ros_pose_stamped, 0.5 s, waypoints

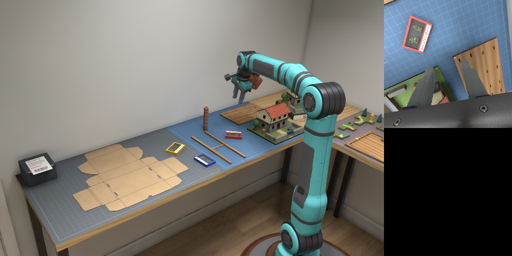R 670 -179 190, 21 -4 -98, 97 -13 22, 40. Base. Camera -554 1078 942, 69 -55 -47, -61 -79 3
pose: {position: {x: 0.6699, y: -0.1787, z: 0.1899}, orientation: {x: 0.750, y: 0.652, z: 0.069, w: 0.084}}
gripper: {position: 0.0401}
base: {forward: 0.0000, left: 0.0000, turn_left: 0.000}

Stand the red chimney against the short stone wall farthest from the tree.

pose: {position: {x: 0.7646, y: -0.0652, z: 0.1802}, orientation: {x: 0.775, y: 0.631, z: 0.002, w: 0.003}}
base: {forward: 0.0000, left: 0.0001, turn_left: 0.000}
